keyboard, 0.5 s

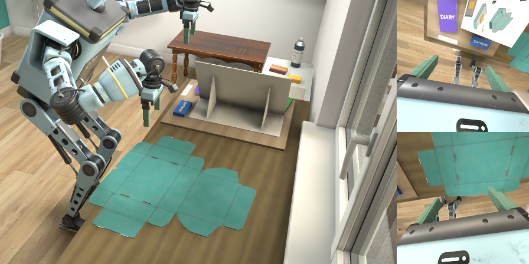R -115 783 1252, 0 100 0, -22 0 -98, 110. L 5 667 1749, 0 100 0, -22 0 -98, 110. Base. Camera 1002, 4 56 83, 100 -7 0

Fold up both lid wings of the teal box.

B 17 -76 -1.3
